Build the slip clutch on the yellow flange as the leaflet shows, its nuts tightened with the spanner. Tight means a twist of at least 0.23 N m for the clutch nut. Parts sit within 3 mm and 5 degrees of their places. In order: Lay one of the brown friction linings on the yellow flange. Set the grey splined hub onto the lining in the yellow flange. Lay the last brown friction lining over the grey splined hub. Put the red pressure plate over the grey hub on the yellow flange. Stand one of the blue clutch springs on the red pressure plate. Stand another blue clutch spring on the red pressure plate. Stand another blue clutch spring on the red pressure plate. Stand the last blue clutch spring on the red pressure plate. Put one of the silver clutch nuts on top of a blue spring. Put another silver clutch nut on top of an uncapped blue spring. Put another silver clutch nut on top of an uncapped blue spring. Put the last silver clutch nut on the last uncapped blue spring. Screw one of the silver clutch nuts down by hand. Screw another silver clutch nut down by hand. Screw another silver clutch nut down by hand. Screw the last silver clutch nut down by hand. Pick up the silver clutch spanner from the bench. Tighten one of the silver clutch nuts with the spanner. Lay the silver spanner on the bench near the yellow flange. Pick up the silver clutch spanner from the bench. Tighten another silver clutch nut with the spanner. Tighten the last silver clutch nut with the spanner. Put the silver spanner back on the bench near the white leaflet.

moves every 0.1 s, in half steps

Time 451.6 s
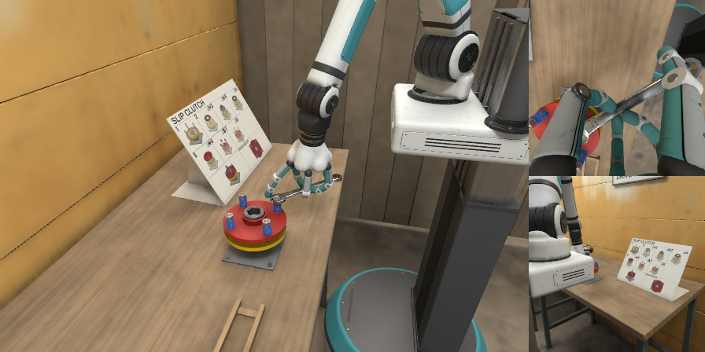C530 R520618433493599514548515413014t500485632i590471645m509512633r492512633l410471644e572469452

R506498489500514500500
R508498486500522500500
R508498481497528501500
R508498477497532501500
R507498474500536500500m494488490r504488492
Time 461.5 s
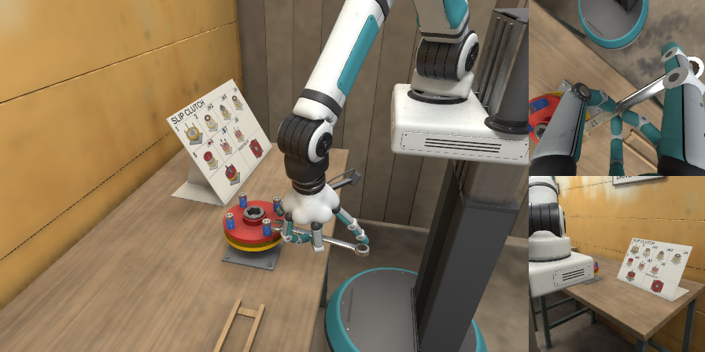C530 R520617388511598517449520416015t500484633i595469642m509512632r490513633l404469642e565484429

R501498503
hold
Rm501498500r500497499l501500500
hold
R498498504501504503500
R493498505504506502500
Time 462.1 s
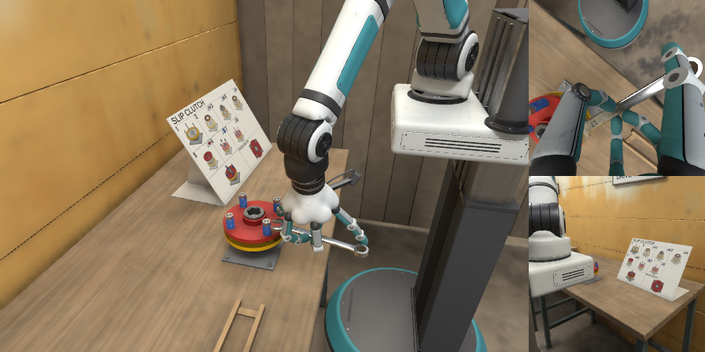C530 R520617388510598517448520417015t500484633i595469642m509512633r490513633l405469642e565484429

R494498506504504502500
R494498506504502502500
R495496502502504501500
R496496495502508501500
R495498493500508500500
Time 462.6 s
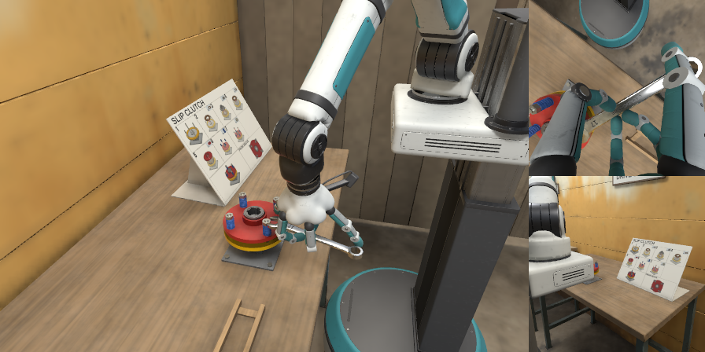C530 R518617388510598520444522420015t500484633i595469642m509512633r490513633l405469642e564486429

R495498493500510500500
R495498493500512500500
R495498493500512500500
R495498493500512500500
R495498493500512500500
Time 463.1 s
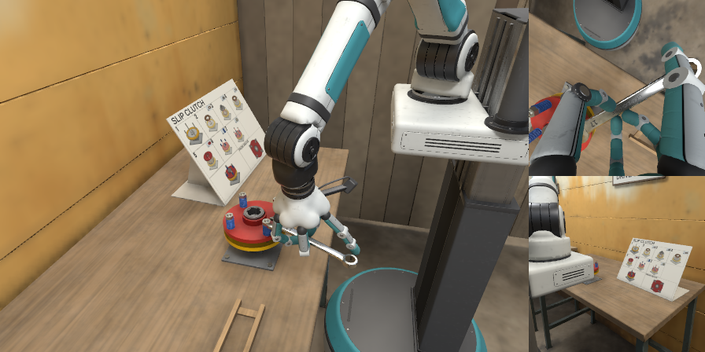C530 R516617386513597519436522427015t500484633i595469642m509513633r490513633l405469642e563488428

R495498493499512502500
R494496494499512502500
R492496493500512500500
R492498493500512500500
R492498493500512500500
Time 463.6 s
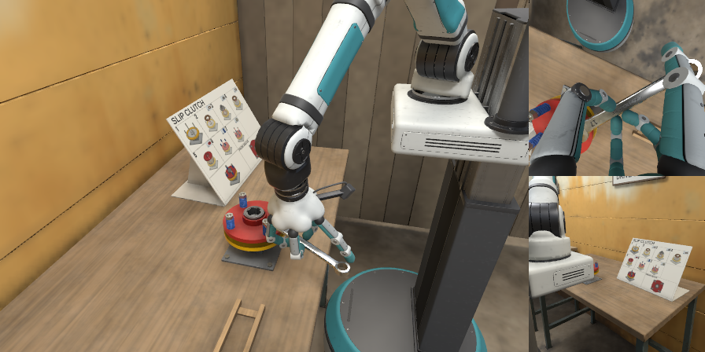C530 R514617383514598517427522435015t500484633i595469642m509513633r490512633l405469642e561490427

R494498494500512500500
R494498494500512500500
R493498496500514500500
R491496495499514502500
R494496499r501498498
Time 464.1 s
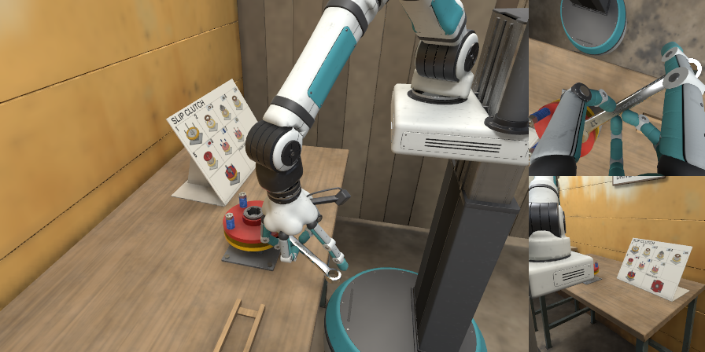C530 R511617381516598515420522445015t500484633i595469642m509513633r490513633l405469642e559492426

R500498504
R501500507
R498498508
R496500507
R493500508
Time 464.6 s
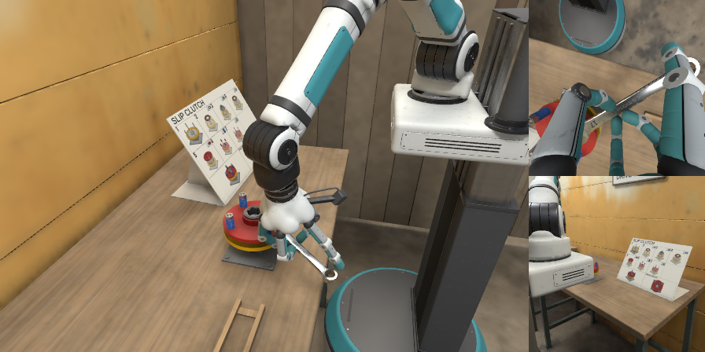C530 R510618383516598515419522445015t500484633i595469642m509513633r490513633l405469642e558492427

R493500508
R493498510
hold
R497496505
hold
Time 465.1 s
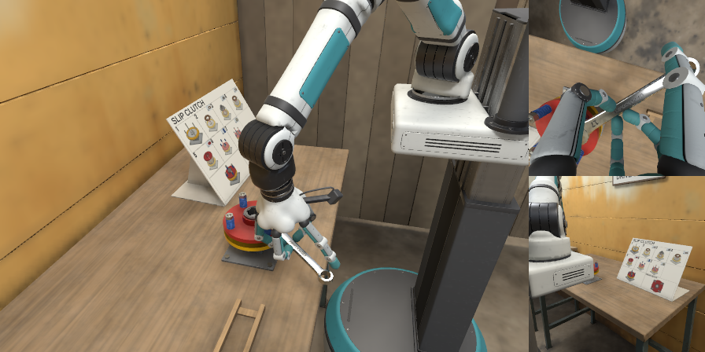C530 R508618384516598515419522445016t500484633i595469642m510513633r491513632l405469642e558492428

Rm499497498r500498500
hold
R504498502498500499500
R504498502496498500500
R504498502495498502500
R503498504495498502500
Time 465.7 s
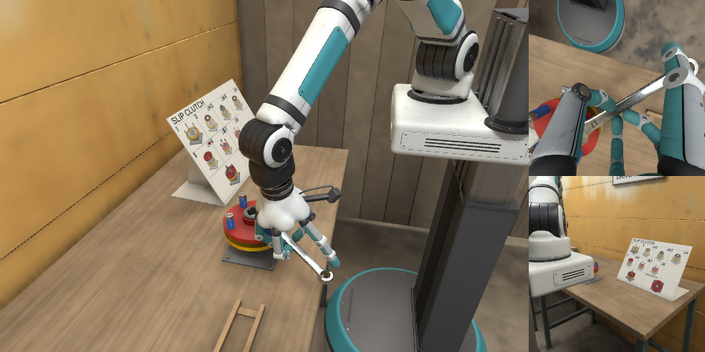C530 R508618384516598513420520444016t500484633i595469642m510513634r491513633l405469642e558491428

R501498503496500500500
hold
Rm498496497r499498500
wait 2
R500496500499500502500t500508494i502499499m496493495r501496498l498500499
R499494502499502502500t500512490m493490491r504492495
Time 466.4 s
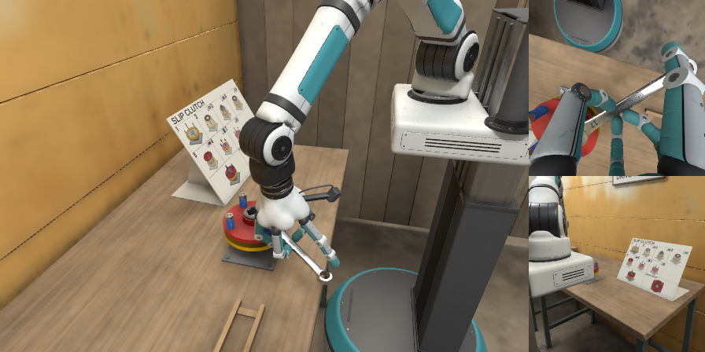C530 R508618384515598511419519444015t500484633i596469642m510513634r491512633l404469641e558491429

R499494502499502502500t500515487i499500501m492487488r506489492l501501501
Ri497501502l504501502
R496496500499506502500t500516486l506502503
R490496497496512503500
R485496494496520503500l504501502
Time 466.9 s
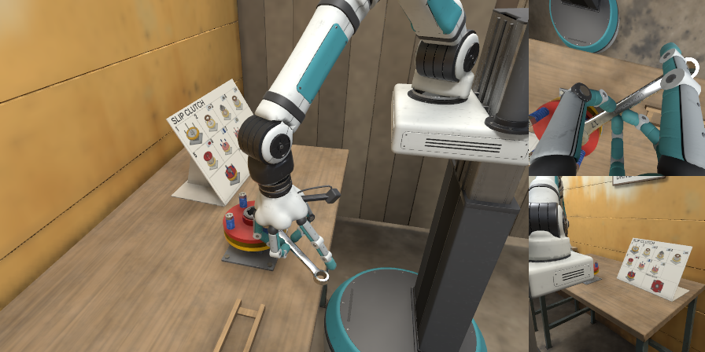C530 R507618383515598509415517450014t500485633i594469643m509512633r492512632l409470644e558491429

R481496492499526502500
R477496492499532502500
R474498493498534504500
R473496495498534504500
R473496495499536502500
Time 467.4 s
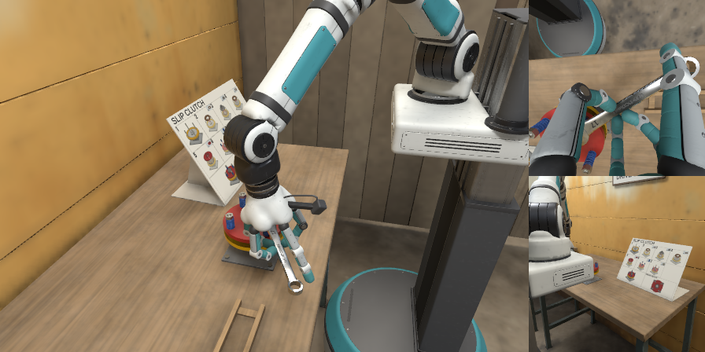C530 R501618381516599504404516478014t500485633i594469643m509512633r493512632l411471645e555493430

R472496496499536502500i499501500m493487488r504490493
R473498499499536502500
R472496501499536502500
R471496503499536502500i497501501r503489493
R470496504499536502500
